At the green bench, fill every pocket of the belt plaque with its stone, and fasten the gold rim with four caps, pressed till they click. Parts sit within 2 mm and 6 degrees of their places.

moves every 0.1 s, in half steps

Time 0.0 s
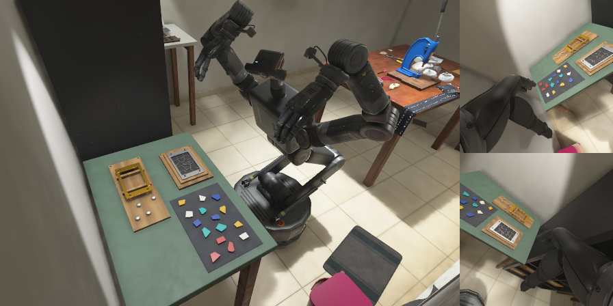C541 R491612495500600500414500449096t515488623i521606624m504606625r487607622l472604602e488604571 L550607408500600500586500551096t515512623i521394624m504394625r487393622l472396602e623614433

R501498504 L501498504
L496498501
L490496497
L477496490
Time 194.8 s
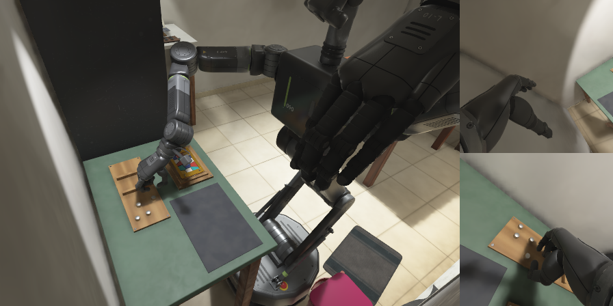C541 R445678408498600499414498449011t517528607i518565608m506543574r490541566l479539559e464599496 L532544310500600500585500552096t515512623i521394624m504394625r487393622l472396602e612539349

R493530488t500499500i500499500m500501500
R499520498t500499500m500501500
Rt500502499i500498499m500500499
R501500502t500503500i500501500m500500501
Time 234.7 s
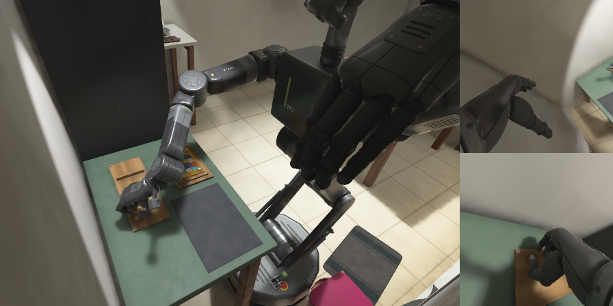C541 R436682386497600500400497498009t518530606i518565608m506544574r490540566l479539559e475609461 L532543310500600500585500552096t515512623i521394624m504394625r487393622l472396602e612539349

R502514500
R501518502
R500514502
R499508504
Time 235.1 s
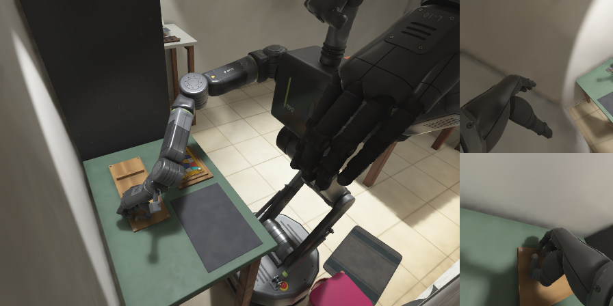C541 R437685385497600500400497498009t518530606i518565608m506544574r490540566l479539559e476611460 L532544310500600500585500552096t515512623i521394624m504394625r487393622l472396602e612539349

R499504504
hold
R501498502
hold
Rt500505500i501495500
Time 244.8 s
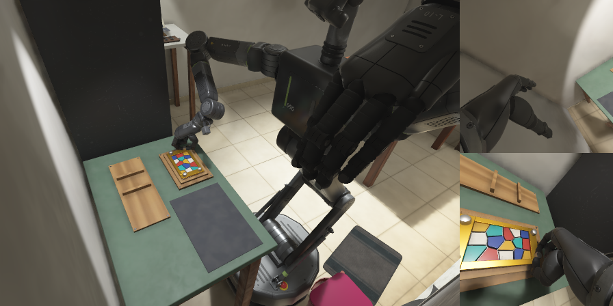C541 R464684469497600500400497498001t517534605i519557606m506545562r490543556l478542551e474603540 L533543310500600500585500552096t515512623i521394624m504394625r487393622l472396602e612539349

R500486502
R500484502
R501486502t503517491
R502492500
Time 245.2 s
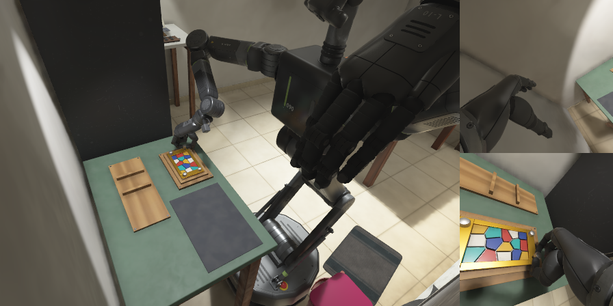C541 R464681469497600500400497498002t517534606i519557606m506545562r490543556l478542551e474602541 L533543311500600500585500552096t515512623i521394624m504394625r487393622l472396602e612539349

hold
R500498500
hold
hold
R500498500
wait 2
R500496500
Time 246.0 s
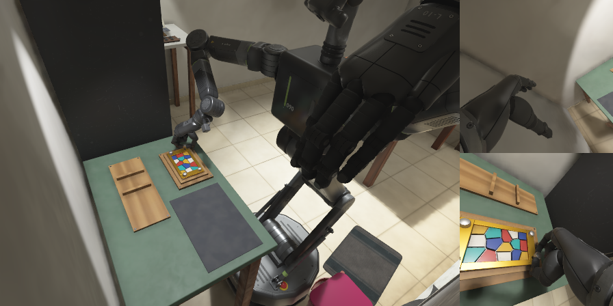C541 R463681469497600500400497498002t517534606i519557606m506545562r490543556l478542551e474601541 L533543311500600500585500552096t515512623i521394624m504394625r487393622l472396602e612539349

R500492500
hold
hold
R500502502
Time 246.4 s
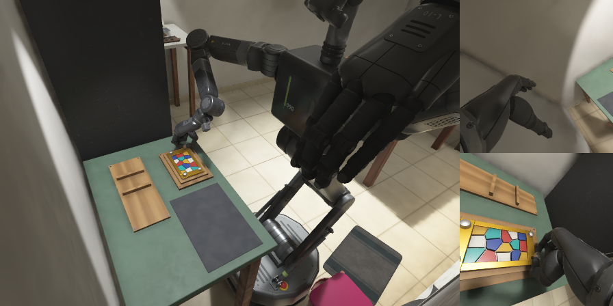C541 R464680469497600500400497498002t517534606i519557606m506545562r490543556l478542551e475601541 L533543311500600500585500552096t515512623i521394624m504394625r487393622l472396602e612539349

R500504502
R500506500
R500504500
R502502500t502518490i503483490
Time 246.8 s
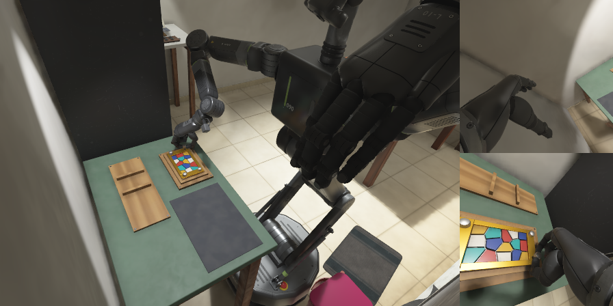C541 R463681469497600500400497498002t517534606i519557606m506545562r490543556l478542551e474602541 L533543311500600500585500552096t515512623i521394624m504394625r487393622l472396602e612539349

hold
hold
hold
R500502500
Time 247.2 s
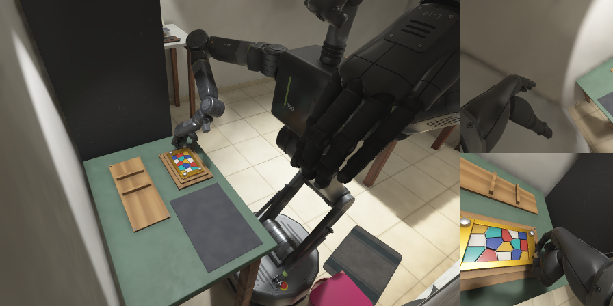C541 R464681469497600500400497498001t515534606i520557607m506545562r490543556l478542551e474602541 L533543311500600500585500552096t515512623i521394624m504394625r487393622l472396602e612539349

R500508500
R500514500
R500516500
R500516502
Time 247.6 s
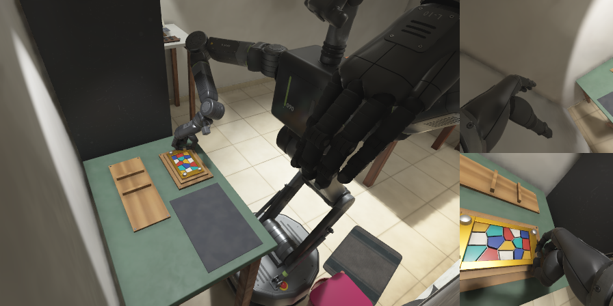C541 R464684469497600500400497498001t515535605i520557607m506545562r490543556l478542551e474603540 L533543310500600500585500552096t515512623i521394624m504394625r487393622l472396602e612539349

R500516502
R499518504
Rt505517492
R499512504i502484491
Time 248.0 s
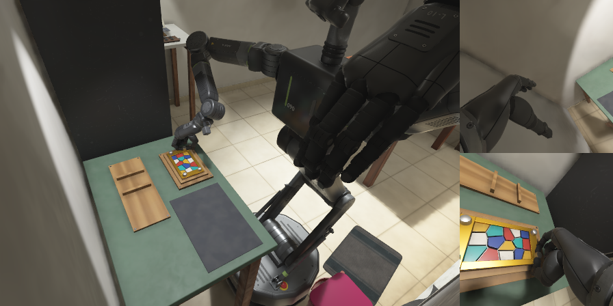C541 R464684469496600499400496498001t515535605i520557606m506545562r490543556l478542551e474603540 L533543311500600500585500552096t515512623i521394624m504394625r487393622l472396602e612539349

R499504504
R499494504
R499486504
R500484502t503518490
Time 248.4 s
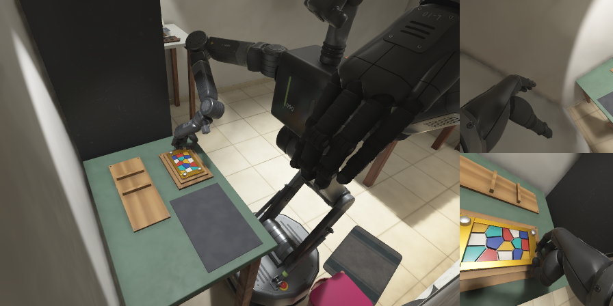C541 R463682469497600500400497498001t517534606i519557607m506545562r490543556l478542551e474602540 L532543310500600500585500552096t515512623i521394624m504394625r487393622l472396602e612539349

R502486500
R502490500
hold
hold
hold
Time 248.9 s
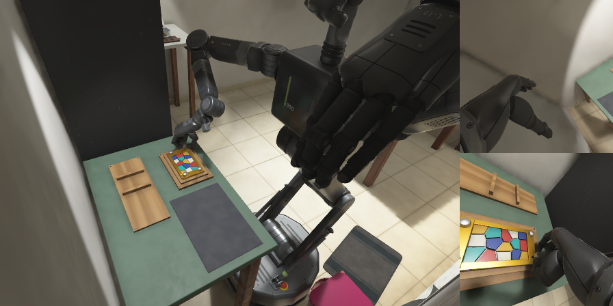C541 R464681469497600500400497498001t515535606i519557607m506545562r490543556l478542551e475602541 L533543311500600500585500552096t515512623i521394624m504394625r487393622l472396602e612539349

R500496500
R500492500
hold
hold
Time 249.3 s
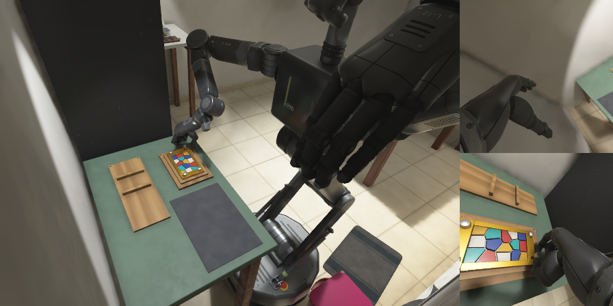C541 R464680469497600500400497498001t515535606i519557607m506545562r490543556l478542551e475601541 L533543311500600500585500552096t515512623i521394624m504394625r487393622l472396602e612539349

R500502500
R500504500
R500506500
R500504502
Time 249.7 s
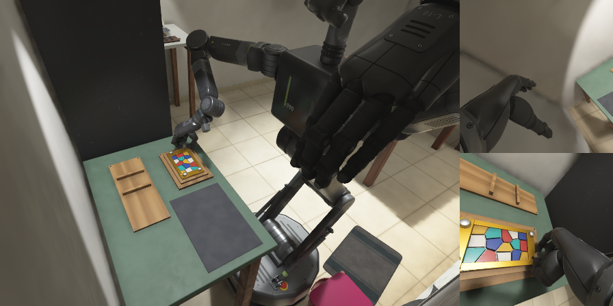C541 R463681469497600500400497498001t515535606i519557607m506545562r490543556l478542551e475602541 L533543311500600500585500552096t515512623i521394624m504394625r487393622l472396602e612539349

Re497492495
R502500500
hold
hold
hold
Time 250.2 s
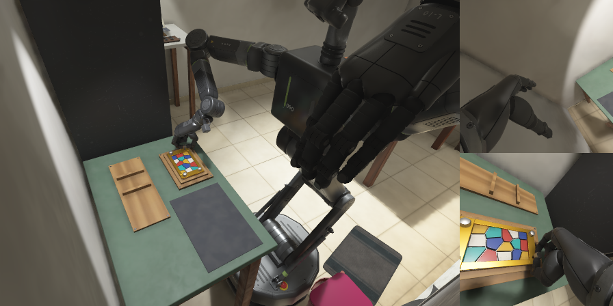C541 R464681469497600500400497498001t515535606i519557607m506545562r490543556l478542551e474601540 L533543311500600500585500552096t515512623i521394624m504394625r487393622l472396602e612539349

R500500500t503514492i503486491
Rt503512494i502488493
R498504500t502510495i502489494
R500506500t502509496i502490495
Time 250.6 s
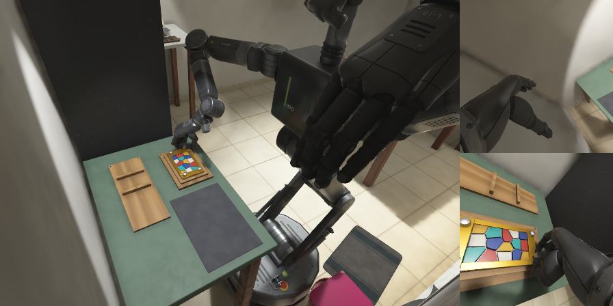C541 R463682469497600500400497498002t515534606i519558607m506545562r490543556l478542551e474601540 L533543311500600500585500552096t515512623i521394624m504394625r487393622l472396602e612539349

R500508500t502508496i501491495
R500506500
R500506500t502507497i502492496
R500506502t501507497
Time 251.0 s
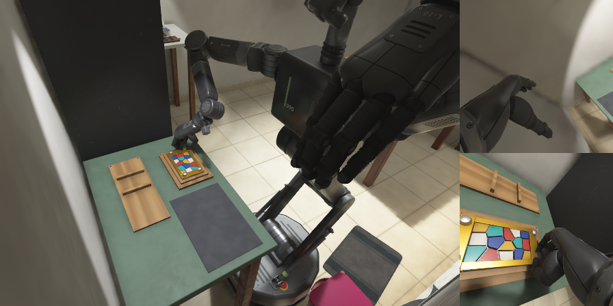C541 R463683469497600500400497498002t516534606i519558608m506545562r490543556l478542551e474602539 L533543310500600500585500552096t515512623i521394624m504394625r487393622l472396602e612539349

hold
Ri501492496
Rt500506497
hold
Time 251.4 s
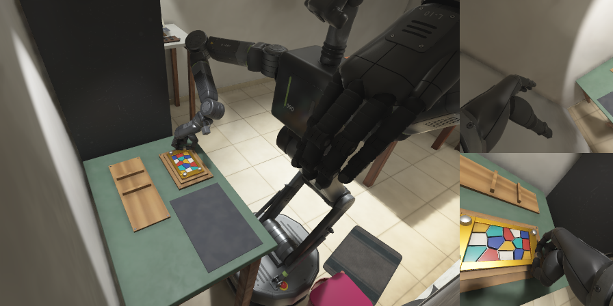C541 R463683469497600500400497498002t515534606i519558607m506545562r490543556l478542551e474602539 L533543310500600500585500552096t515512623i521394624m504394625r487393622l472396602e612539349

hold
R500500502t500503499i500496499
Rt501500500i500499500
R500500502t500499500i500501500
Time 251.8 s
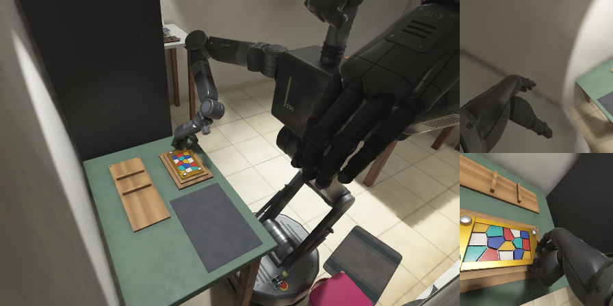C541 R464683469497600500400497498003t515534606i519559608m506545562r490543556l478542551e474602539 L533543310500600500585500552096t515512623i521394624m504394625r487393622l472396602e612539349

Rt500498500i500502500
R500500502t500497500i500502500
Rt500497500i500503500
Rt501495501i499506500m500499504r500499502l500499503
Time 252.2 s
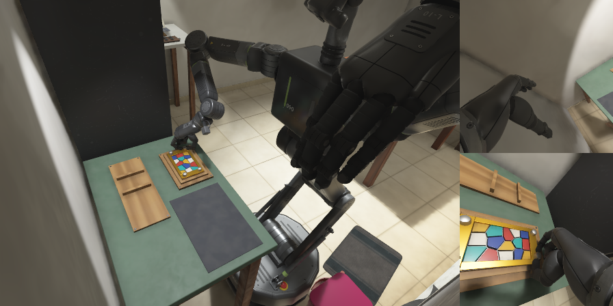C541 R463683469497600500400497498006t515531606i519561608m506545562r490543556l478542551e474602539 L533543310500600500585500552096t515512623i521394624m504394625r487393622l472396602e612539349

Rt502495501i499506500m500499506r500498506
Rt502495501i498505500m500501507r500499505l501498506
Rt502496500i499501500m500500506r500499503l500499503
Rt502500500m500500506r500499505l501498505
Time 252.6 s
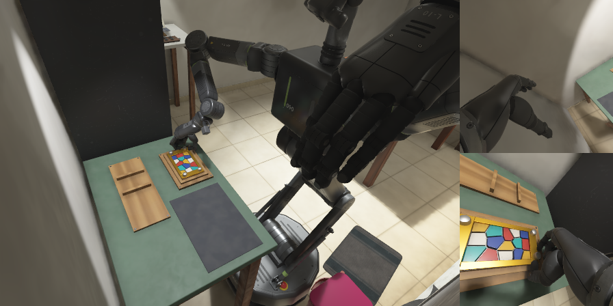C541 R463683469497600500400497498014t517526606i517566608m506544571r490541562l478540556e474602539 L533543311500600500585500552096t515512623i521394624m504394625r487393622l472396602e612539349

R500498500t500503499i500497499
R500492500t500506499i501495498m500499500r500500501l501500501
R500484500t500507498i501494497m500500497r500500497l501501497
R500482500t500506498i501495498r500500497l501501497
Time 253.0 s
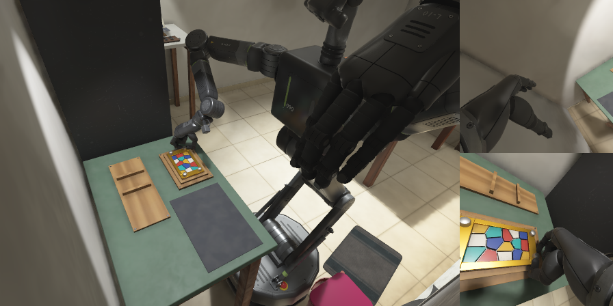C541 R463682469497600500400497498005t518532605i518561605m507543571r490540563l479540557e474601540 L532543311500600500585500552096t515512623i521394624m504394625r487393622l472396602e612539349

R500484500t500498501i499503502m500500502r500500502l500500502
R501486502r500500502l500500502
R501490502m500500502r500500502
R501494502t500498501m500500502r500500502l500500501
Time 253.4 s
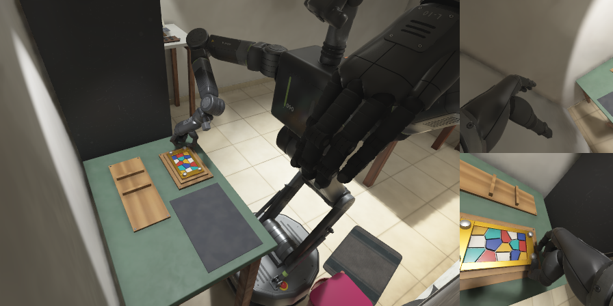C541 R464679469497600500400497498010t518529606i517565608m507543573r490540564l479540558e474600541 L533543311500600500585500552096t515512623i521394624m504394625r487393622l472396602e612539349

hold
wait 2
Rt500505500i501495500
hold
Ri501495500
